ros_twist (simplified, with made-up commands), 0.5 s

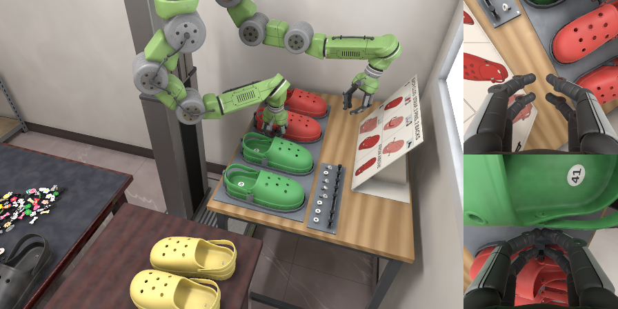R 313 25 53, -4 22 -98, -100 -1 4, 0, tips 18 -6 146, 18 7 146, -18 12 147, -18 -12 147. L 585 157 146, -27 -11 -96, -84 51 18, 16, tips 18 16 147, 18 -16 146, -18 -16 147, -18 16 147. Base. Camera 547 -1045 898, -28 70 -66, 94 34 -3

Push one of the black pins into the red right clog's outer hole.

right_twist: {linear: {x: -0.001, y: 0.015, z: -0.007}, angular: {x: 0.18, y: -0.01, z: -0.02}}
right_gripper: {position: 0.000}
right_thumb: {thumb_x: 0.000, thumb_y: 0.000, thumb_z: 0.000}
right_index: {index_x: 0.000, index_y: 0.000, index_z: 0.000}
right_middle: {middle_x: 0.000, middle_y: 0.000, middle_z: 0.000}
right_ring: {ring_x: 0.000, ring_y: 0.000, ring_z: 0.000}
left_twist: {linear: {x: 0.000, y: -0.001, z: 0.000}, angular: {x: 0.00, y: 0.00, z: 0.00}}
left_gripper: {position: 0.015}
left_thumb: {thumb_x: 0.000, thumb_y: 0.000, thumb_z: 0.000}
left_index: {index_x: 0.000, index_y: 0.000, index_z: 0.000}
left_middle: {middle_x: 0.000, middle_y: 0.000, middle_z: 0.000}
left_ring: {ring_x: 0.000, ring_y: 0.000, ring_z: 0.000}
cmd_vel: {linear: {x: 0.000, y: 0.000}, angular: {z: 0.000}}
